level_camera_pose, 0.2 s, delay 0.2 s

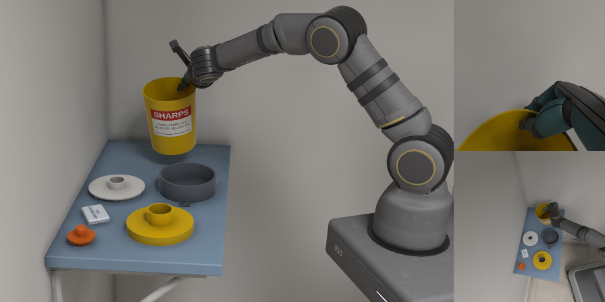R -89 465 1486, -63 62 47, 60 0 80, 0, tips 11 34 103, 18 40 105, 3 45 106. Base. Camera 652, 2 39 92, 100 -4 0
R478616621437562547560500580000t500500500i500500500m500500500 B500500500

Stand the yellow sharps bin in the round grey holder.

R475609602425563522530502595000t512544463i495468475m501480486
